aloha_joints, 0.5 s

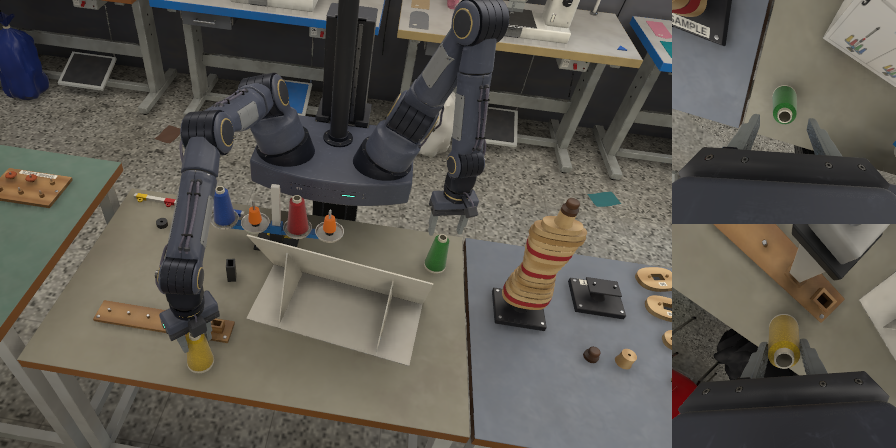R joints 1 73 -6 43 -16 64 -40, 664 -215 92, -1 0 -100, -71 71 0, 45. L joints -11 18 -48 139 -11 17 -10, 250 332 146, 0 0 -100, 25 -97 0, 68. Torso joints 568. Base. Camera 1260 121 1099, -71 -6 -70, -14 99 6
[-0.187, 0.318, -0.836, 2.426, -0.184, 0.302, -0.172, 0.62, 0.011, 1.271, -0.102, 0.753, -0.281, 1.125, -0.704, 0.41, 0.568, 0.000, 0.000, 0.000]

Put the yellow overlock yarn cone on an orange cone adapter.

[-0.186, 0.318, -0.836, 2.426, -0.184, 0.301, -0.172, 0.62, -0.004, 1.223, -0.101, 0.766, -0.279, 1.162, -0.701, 0.23, 0.569, 0.000, 0.000, 0.000]
